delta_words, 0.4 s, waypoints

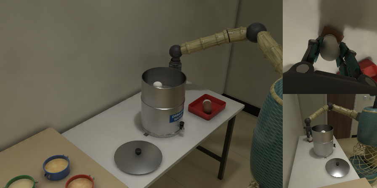R 225 1005 1777, 1 100 0, 99 -1 -11, 47. Camera 1093, 0 52 85, 100 -1 0

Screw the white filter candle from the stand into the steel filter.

R up 8 tipaway 0 close 10
